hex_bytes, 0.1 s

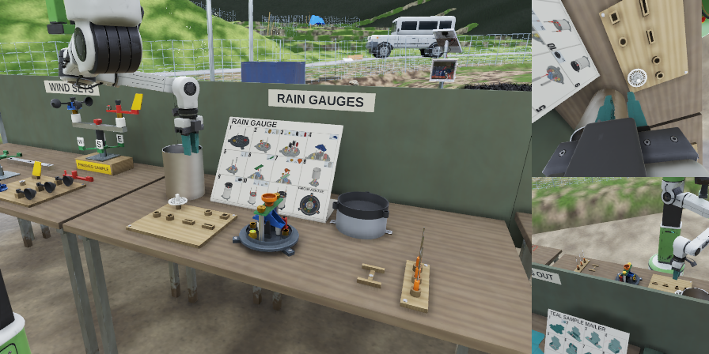R -273 328 1246, 1 100 1, -59 1 -81, 26. Base. Camera 548, 0 33 95, 100 0 0

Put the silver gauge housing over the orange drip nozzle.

6BA7BC7D38057FE715B93800800800
